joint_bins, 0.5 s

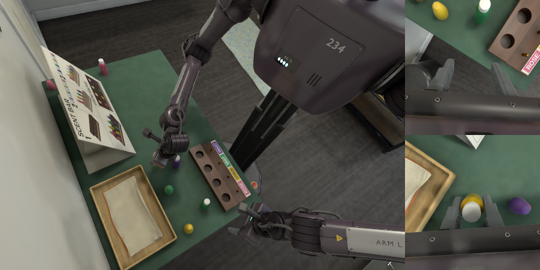R joints 1 24 -29 96 -27 -87 125, 417 -215 77, 13 -31 -94, -93 -37 -1, 31. L joints 81 52 -121 108 -37 -6 59, 400 152 142, 6 -33 -94, -98 -18 0, 56. Torso joints 913. Base. Camera 639 52 909, -45 -22 -87, -66 74 15

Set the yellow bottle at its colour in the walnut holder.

132 120 108 148 122 108 119 49 128 128 128 128 128 128 128 130 128 128 128 128
